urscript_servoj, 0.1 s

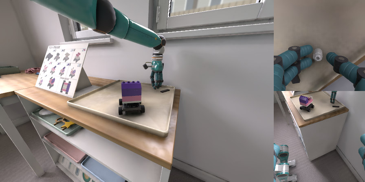R joints 17 68 45 118 128 -89 49, 364 -303 294, 22 82 -52, 97 -23 5, 126, tips 0 -75 146, 12 74 147, -12 74 147. L joints 100 50 -81 46 -84 79 73, 663 300 30, 0 1 -100, 58 82 0, 22, tips 0 20 145, 12 -19 146, -12 -19 146. Torso joints 404. Base. Head 38 22. Camera 172 57 210, 73 57 -37, 62 -79 0
servoj([0.2916, 1.1945, 0.7778, 2.0652, 2.2333, -1.5469, 0.8554]) # right
rq_move(0) # right
set_thumb([0.000, -0.075, 0.146]) # right
set_index([0.012, 0.074, 0.147]) # right
set_middle([-0.012, 0.074, 0.147]) # right
servoj([1.7506, 0.8675, -1.4206, 0.8089, -1.4691, 1.3789, 1.2748]) # left
rq_move(211) # left
set_thumb([0.000, 0.020, 0.145]) # left
set_index([0.012, -0.019, 0.146]) # left
set_middle([-0.012, -0.019, 0.146]) # left
set_torso([0.404])
set_base([0.000, 0.000, 0.0000])
set_head([0.6642, 0.3842])

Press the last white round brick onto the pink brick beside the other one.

rq_move(222) # left
set_thumb([0.000, 0.016, 0.145]) # left
set_index([0.012, -0.015, 0.146]) # left
set_middle([-0.012, -0.015, 0.146]) # left
set_base([0.000, 0.000, 0.0001])
